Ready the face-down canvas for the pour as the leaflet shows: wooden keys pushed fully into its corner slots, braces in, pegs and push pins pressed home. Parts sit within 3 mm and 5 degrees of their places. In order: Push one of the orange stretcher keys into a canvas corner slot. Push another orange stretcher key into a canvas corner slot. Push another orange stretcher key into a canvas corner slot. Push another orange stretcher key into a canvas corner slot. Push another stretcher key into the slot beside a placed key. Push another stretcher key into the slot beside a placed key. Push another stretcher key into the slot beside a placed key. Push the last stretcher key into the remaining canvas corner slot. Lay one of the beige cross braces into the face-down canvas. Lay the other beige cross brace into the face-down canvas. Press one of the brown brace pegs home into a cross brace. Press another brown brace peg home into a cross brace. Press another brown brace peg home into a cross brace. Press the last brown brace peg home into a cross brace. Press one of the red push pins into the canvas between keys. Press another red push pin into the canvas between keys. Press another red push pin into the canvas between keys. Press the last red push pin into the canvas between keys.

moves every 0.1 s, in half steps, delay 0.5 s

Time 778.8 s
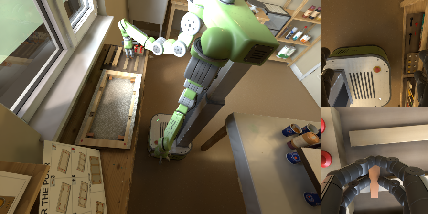C555 R469704520522597498493499400000t518496646i518507646m482512646r482486647e522647484 L542765325500600500401500515126t518574647i518426647m482426647r482574647e573668387

Rt500487500i500510500m500507501r500494500
Rt500486500i500513500m500509501r500492501
Ri500511501m500509502r500492502
Ri500505500m500505501
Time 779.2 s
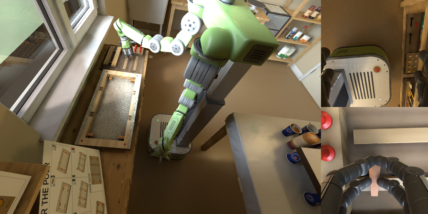C555 R467703520526597499496500400000t518495646i518507646m482511645r482488646e519645485 L542765325500600500401500515126t518574647i518426647m482426647r482574647e573668387

hold
Rr500497500
hold
hold
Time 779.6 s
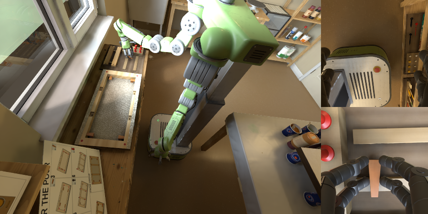C555 R467704520526597499496500400022t518481646i518519646m482518646r482482646e519646485 L542765325500600500401500515126t518574647i518426647m482426647r482574647e573669387

hold
R514476498500500492500t500498500i500502500m500503500r500499500
R526454497500500486500m500504500
R530446497500500484500m500502500e496436502 Le500502500
R528450497500500484500e494430502 Le500504500
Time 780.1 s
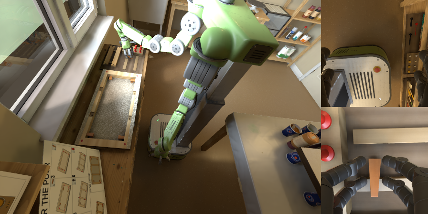C555 R467704520526597499496500400023t518480646i518519646m482520646r482479646e519646485 L542765325500600500401500515126t518574647i518426647m482426647r482574647e573668387

R518466497m500499500e494456502
R506486500500500496500e496484502
Re496496502
hold
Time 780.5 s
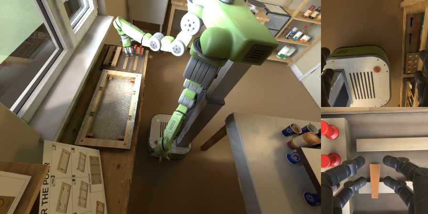C555 R472696520533594499496500400026t518479646i518521646m482523646r482479646e519638485 L542765325500600500401500515126t518574647i518426647m482426647r482574647e573669387

Rt500502500i500498500m500498500r500502500
R500500498500500504500i500497499m500496499r500504499
R494502498500500510500t500506499i500492498m500491498r500509498e510508498
R484506498501502522500t500501500i500499500m500499500r500501500e522518493
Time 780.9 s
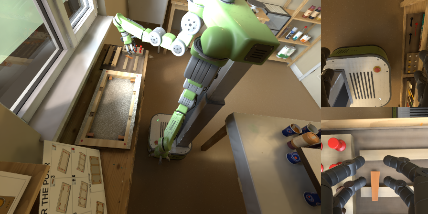C555 R474692520538593499496500400027t518479646i518521646m482522646r482479646e519633485 L542765325500600500401500515126t518574647i518426647m482426647r482574647e573669387

R476510501501504536500t500503499i500496499m500496499r500504499e536540489 Le502502502
R474514501503504542500t500498501i500503502m500503502r500497502
R474512501503502540500m500502501r500497501
R482508499501502528500i500503501m500503501
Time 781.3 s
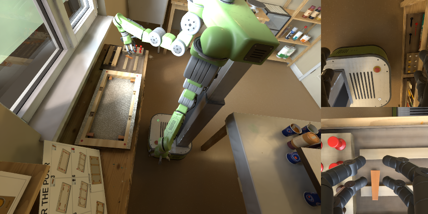C555 R472693520532595499496500400018t518483646i518516645m482516645r482484645e520633485 L542765325500600500401500515126t518574647i518426647m482426647r482574647e573669387

R490504500500502516500
R496502500
hold
hold
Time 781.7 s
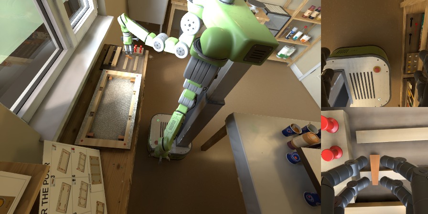C555 R466696520505600500494500400021t518481647i518518647m482518647r482482646e528643482 L542765325500600500401500515126t518574647i518426647m482426647r482574647e573669387

hold
R512504498500498504500
R520514497500498508500
R518526499498500506500
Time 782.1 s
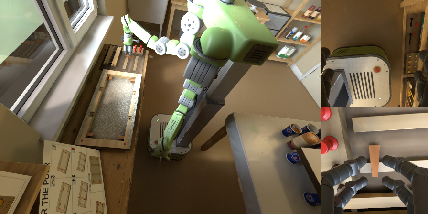C555 R464697520501600500493500400022t518481647i518519646m482519647r482481646e530646481 L542765325500600500401500515126t518574647i518426647m482426647r482574647e573669387

R510536500498500504500
R504530500
R502518498
R502506498
Rt500503500i500498500m500497500r500502500
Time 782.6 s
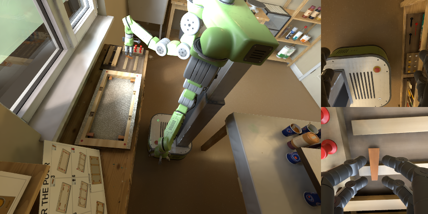C555 R467700520497600499494499400022t518481647i518519646m482519647r482481646e534649480 L542765325500600500401500515126t518574647i518426647m482426647r482574647e573669387

Rt500505500i500495500m500495500r500505500
R502498500t500505500m500495500
Rt500505500i500495500m500495500r500505500
Rt500505500i500495500m500495500r500505500
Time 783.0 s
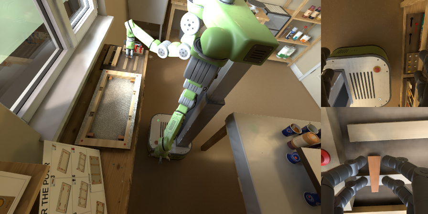C555 R467705520496600499494499400022t518481647i518519646m482519647r482481646e535651480 L542765325500600500401500515126t518574647i518426647m482426647r482574647e573669387

Rt500505500i500495500m500499500r500501500
Rt500505500i500495500r500499500
Rt500505500i500495500m500500499r500500499
Rt500505500i500495500
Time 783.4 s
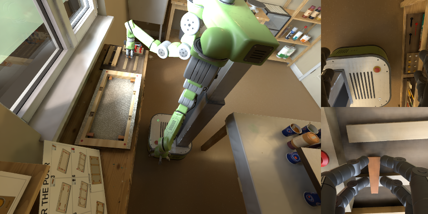C555 R468705520496600499494499400013t518486647i518515646m482515647r482485647e535651480 L542765325500600500401500515126t518574647i518426647m482426647r482574647e573669387

Rt500501499i500499499m500498499r500502499
Rt500503498i500495497m500492498r500507498
R498496498500500492500t500507496i500490495m500487496r500512496
R496494496499498482500t500508496i500487494m500485494r500514495
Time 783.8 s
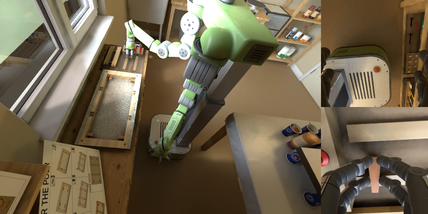C555 R467705520496600499494499400001t518492647i518509647m482514647r482485647e535651480 L542765325500600500401500515126t518574647i518426647m482426647r482574647e573669387

R492494496499496472500t500504498i500493497m500492497r500508497
R490498494499496466500t500505498i500492497m500494498r500507498
R490500494501498468500t500506497i500491496m500492497r500508497
R494502494501498476500t500507497i500490495m500491496r500509496
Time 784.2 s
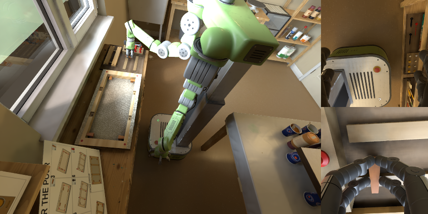C555 R467705520498600499494499400000t518495646i518507646m482512646r482487646e533651480 L542765325500600500401500515126t518574647i518426647m482426647r482574647e573669387

R498502496500498488500t500508497i500488495m500490496r500511496
R502504496i500489495
Rt500503498i500494497m500495497r500506497
Rt500493500i500504500m500503500r500498500
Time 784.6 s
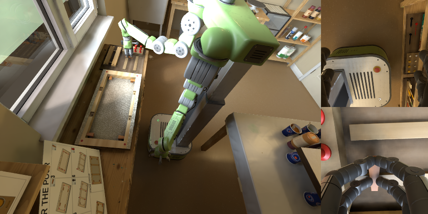C555 R466703519521598499496500400000t518495646i518507646m482509646r482489645e521642484 L542765325500600500401500515126t518574647i518426647m482426647r482574647e573669387

Rt500487500i500512501m500509501r500493501
Rt500488501i500512501m500511502r500492502
Rr500491502
Rm500504500r500493501
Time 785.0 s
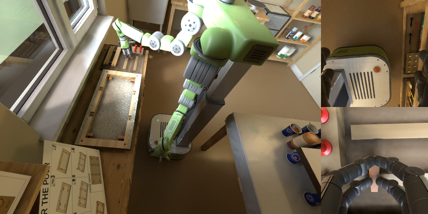C555 R465703519526597499496500400000t518495646i518507646m482509645r482489645e518640484 L542765325500600500401500515126t518574647i518426647m482426647r482574647e573669387

Rt500499500m500502500r500496501
hold
hold
hold
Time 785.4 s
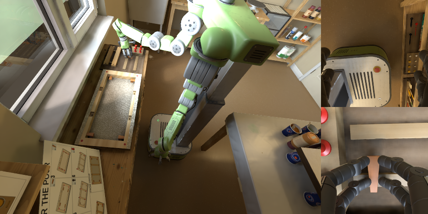C555 R465704519526597499497500400019t518482647i518517646m482518646r482482646e518640484 L542765325500600500401500515126t518574647i518426647m482426647r482574647e573669387

R516480500500500494500t500497500i500503500m500502501r500496501
R532458499500500486500m500502500
R538450499500500484500m500502500r500499500
R538456497500500484500r500501499
R524472497
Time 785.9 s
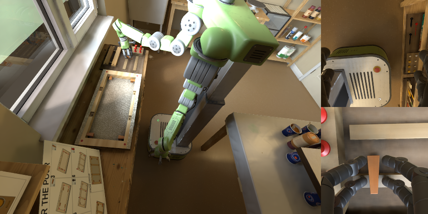C555 R466704519526597499497500400022t518481647i518519647m482519646r482480647e518640484 L542765325500600500401500515126t518574647i518426647m482426647r482574647e573669387

hold
hold
R500498500500500498500
hold
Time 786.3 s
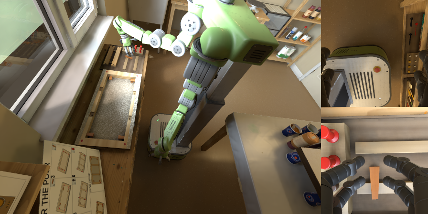C555 R474694519536593499497500400027t518478647i518522647m482521646r482478647e520634484 L542765325500600500401500515126t518574647i518426647m482426647r482574647e573669387

hold
R500500498500500504500t500502500i500498500m500498500r500502500
R496502500500500510500t500504499i500495499m500496499r500504499
R484506500501500522500t500502500i500498500m500498500r500502500
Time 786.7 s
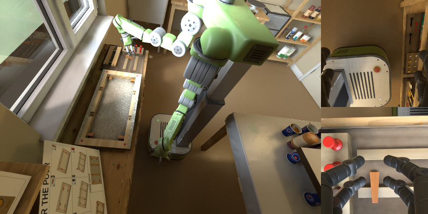C555 R474694519537593499497500400027t518478647i518522647m482521646r482478646e519632484 L542765325500600500401500515126t518574647i518426647m482426647r482574647e573669387

R474510501501500534500t500503499i500496499m500496499r500503499
R472512501501500540500t500499500i500501500m500501500r500500501
R474512501501500540500
R482508501501500530500i500502501m500502501
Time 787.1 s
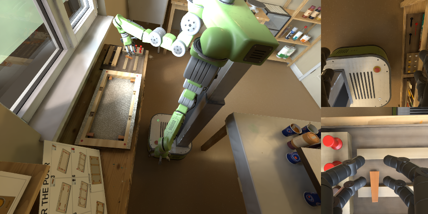C555 R473694519534594499497500400024t518480647i518520646m482520646r482480646e520634484 L542765325500600500401500515126t518574647i518426647m482426647r482574647e573669387

R490504498500500516500
R496502498500500508500
hold
hold
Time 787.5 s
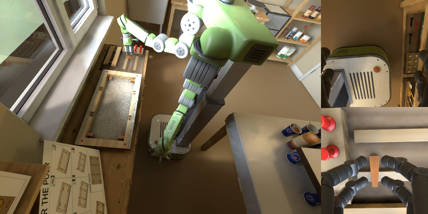C555 R466697519508600500497500400022t518481646i518519646m482519646r482481647e528644482 L542765325500600500401500515126t518574647i518426647m482426647r482574647e573669387

hold
R512502500500500502500
R522510499500500506500
R524524499500500508500
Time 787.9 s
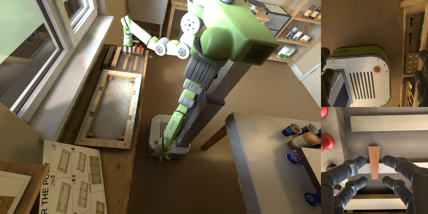C555 R464698519500600500497500400024t518480646i518520647m482520647r482481647e530647481 L542765325500600500401500515126t518574647i518426647m482426647r482574647e573669387

R522534497500500506500
R514528498500500504500
R504518500
R500508500
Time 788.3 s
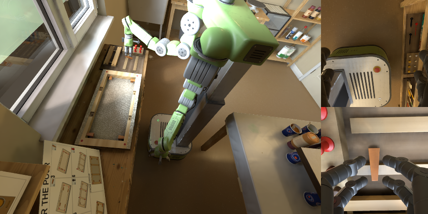C555 R466699519498600500497500400024t518480646i518520647m482520647r482481647e533649480 L542765325500600500401500515126t518574647i518426647m482426647r482574647e573669387

Rt500502501i500497500m500497500r500504500
Rt500504501i500494500m500495500r500506500
Rt500505500m500495500
Rt500506500i500494500m500495500r500506500
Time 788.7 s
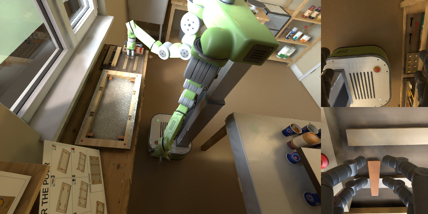C555 R469705519495600500497500400024t518480646i518520647m482520647r482481647e537653478 L542765325500600500401500515126t518574647i518426647m482426647r482574647e573669387

Rt500506500i500494500m500494500r500506500
Rt500506500i500494500m500499500r500501500
Rt500506499i500494499m500500499
Rt500506500i500494500r500500499
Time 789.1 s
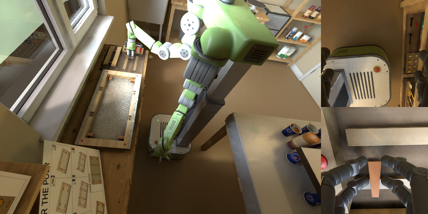C555 R469705519494600500497500400016t518484647i518515647m482516647r482485647e537653478 L542765325500600500401500515126t518574647i518426647m482426647r482574647e573669387

R502500500500500498500t500502499i500497499m500494498r500506498
R500496500500500492500t500504497i500493496m500489496r500511496
R496494500499500482500t500504497m500488496r500512496
R492494500499500470500t500501499i500497498m500493498r500507498
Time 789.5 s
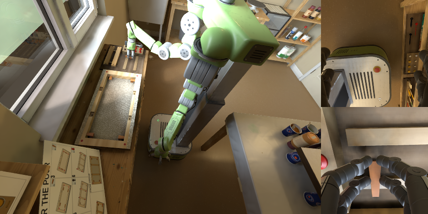C555 R469705519494600500497500400001t518491647i518509647m482515647r482486647e537653478 L542765325500600500401500515126t518574647i518426647m482426647r482574647e573669387

R490496498499500462500
R492498498499500466500
R496502498499500476500
R500502498500500488500
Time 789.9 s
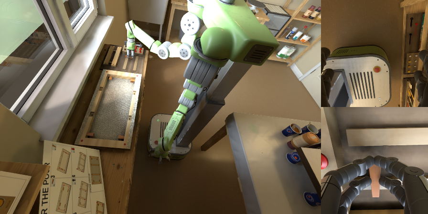C555 R469704519501600500497500400000t518494646i518506646m482512646r482490646e533651480 L542765325500600500401500515126t518574647i518426647m482426647r482574647e573669387

hold
R502504498500500498500t500498500i500501500m500499500r500501500
Rt500492501i500508501m500504501r500495501
Rt500489501i500513501m500508501r500491501
